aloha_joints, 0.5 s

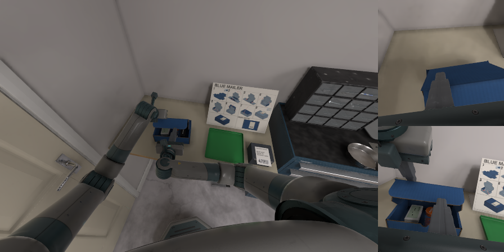R joints 28 11 -73 102 -45 -96 82, 617 -39 177, 92 -29 -26, -30 -96 0, 0. L joints 37 9 -40 94 14 -80 26, 744 27 184, 61 -19 -77, -29 -96 0, 0. Torso joints 923. Base. Head -12 50. Camera 131 -16 794, 63 -13 -77, -21 -98 0
[0.645, 0.160, -0.690, 1.637, 0.252, -1.388, 0.447, 0.00, 0.497, 0.188, -1.283, 1.789, -0.791, -1.678, 1.429, 0.00, 0.923, 0.000, 0.000, 0.000, -0.209, 0.873]

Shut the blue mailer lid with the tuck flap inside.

[0.631, 0.162, -0.703, 1.628, 0.262, -1.400, 0.455, 0.00, 0.489, 0.195, -1.287, 1.755, -0.792, -1.643, 1.460, 0.00, 0.923, 0.000, 0.000, 0.000, -0.209, 0.873]
